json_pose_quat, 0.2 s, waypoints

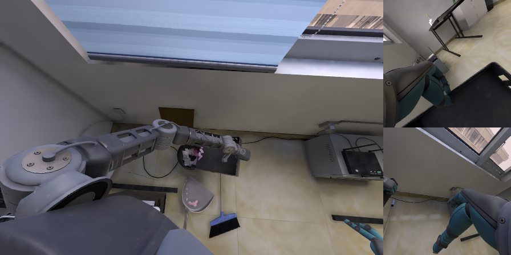R 349 -466 874, 0 0 -100, 100 0 0, 96, tips 15 -12 123, 21 106 124, 4 106 125, -13 107 122. L 491 -146 533, 9 -15 -99, -36 92 -17, 0, tips 20 -31 123, 20 -42 109, 5 -36 96, -10 -38 99. Base. Head 37 69. Camera 205 34 1382, 29 22 -93, 61 -80 0
{"right": {"position": [0.349, -0.466, 0.874], "rotation": [0.000, -0.707, -0.707, -0.001], "gripper": 0.096, "thumb": [0.015, -0.012, 0.123], "index": [0.021, 0.106, 0.124], "middle": [0.004, 0.106, 0.125], "ring": [-0.013, 0.107, 0.122]}, "left": {"position": [0.491, -0.146, 0.533], "rotation": [0.029, -0.187, 0.979, -0.080], "gripper": 0.000, "thumb": [0.020, -0.031, 0.123], "index": [0.020, -0.042, 0.109], "middle": [0.005, -0.036, 0.096], "ring": [-0.010, -0.038, 0.099]}, "base": [0.000, 0.000, 0.000], "head": [0.650, 1.202]}

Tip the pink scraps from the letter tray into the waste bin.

{"right": {"position": [0.348, -0.466, 0.874], "rotation": [0.000, -0.707, -0.707, 0.000]}, "left": {"position": [0.499, -0.100, 0.558], "rotation": [0.052, -0.236, 0.959, -0.147], "thumb": [0.022, -0.064, 0.108], "index": [0.019, -0.030, 0.100], "middle": [0.006, -0.034, 0.096], "ring": [-0.009, -0.032, 0.092]}}
